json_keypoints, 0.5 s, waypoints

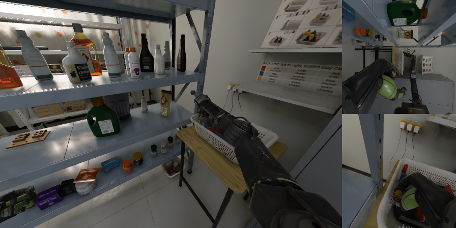R 654 -602 865, 40 -1 -92, 0 -100 1, 14, tips 16 33 124, 24 60 125, 6 63 126, -10 43 56, -22 41 51. L 480 276 904, -47 -75 47, -65 65 40, 24, tips 15 -19 124, 16 -74 125, 7 -44 74, -10 -40 66, -21 -39 60. Base. Head -29 29. Camera 102 -44 1286, 77 -42 -48, -48 -88 0
{"right": {"points": [605.7, -599.9, 974.9, 654.1, -584.7, 864.9, 654.0, -618.6, 865.4], "thumb": [15.6, 32.6, 123.9], "index": [24.0, 59.8, 125.5], "middle": [5.6, 63.1, 126.0], "ring": [-10.1, 42.7, 56.2], "little": [-21.5, 41.4, 51.3]}, "left": {"points": [536.1, 365.5, 847.4, 465.9, 290.3, 913.0, 494.5, 261.3, 895.5], "thumb": [14.9, -19.5, 124.0], "index": [15.5, -73.7, 124.8], "middle": [6.6, -44.0, 74.1], "ring": [-9.9, -40.2, 66.0], "little": [-21.1, -39.1, 59.8]}, "base": [0.0, 0.0, 0.000], "head": [-0.499, 0.498]}

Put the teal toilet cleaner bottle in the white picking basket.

{"right": {"points": [605.8, -599.9, 974.2, 654.2, -576.2, 864.0, 654.0, -627.3, 864.7], "thumb": [15.5, 24.4, 124.9], "index": [24.0, 69.6, 125.4], "middle": [5.6, 71.1, 125.0], "ring": [-10.1, 40.7, 62.2], "little": [-21.5, 39.4, 56.3]}, "left": {"points": [536.3, 365.1, 847.1, 466.2, 289.9, 912.8, 494.6, 261.2, 895.5], "thumb": [15.0, -19.7, 124.1], "middle": [6.6, -43.6, 73.4], "ring": [-9.9, -40.2, 65.8], "little": [-21.6, -39.0, 59.3]}, "base": [0.1, 0.0, 0.000]}
